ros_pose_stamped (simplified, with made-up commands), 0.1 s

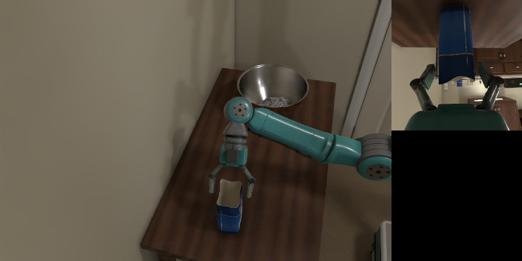R 974 193 871, -8 71 -70, -99 -11 1, 90. Camera 822 757 1709, 27 -66 -70, -95 -31 -7
pose: {position: {x: 0.9739, y: 0.1926, z: 0.8714}, orientation: {x: -0.687, y: 0.616, z: 0.289, w: 0.255}}
gripper: {position: 0.0903}

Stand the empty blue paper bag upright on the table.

pose: {position: {x: 0.9768, y: 0.1715, z: 0.8980}, orientation: {x: -0.687, y: 0.615, z: 0.290, w: 0.255}}
